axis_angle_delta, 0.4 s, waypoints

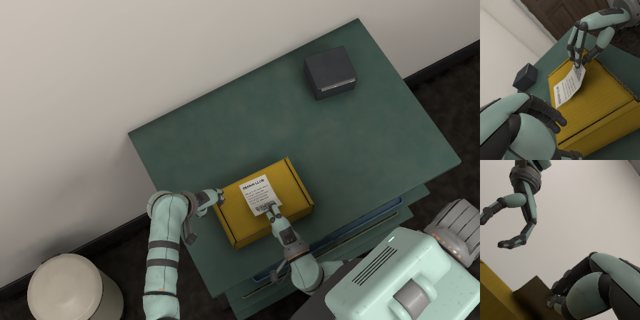R 406 -74 885, 83 -27 -50, 47 -16 87, 0, tips 13 34 103, 17 41 105, 2 41 104. L 507 30 897, 0 0 -100, 6 100 0, 36, tips 13 -15 105, 18 -63 105, 3 -63 105. Base. Camera 55 253 2469, 29 -22 -93, -70 -72 -5

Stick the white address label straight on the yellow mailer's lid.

right position: -0.3 0.1 -0.9; rotation: -0.13 0.99 0.11 0.2; gripper: 0.0; thumb: 0.3 2.8 -1.6; index: -0.2 -2.1 -1.2; middle: 0.2 -1.1 -0.6
left gripper: 3.5; thumb: 0.0 0.0 0.0; index: 0.0 0.0 0.0; middle: 0.0 0.0 0.0
base: 0.0 0.0 0.0
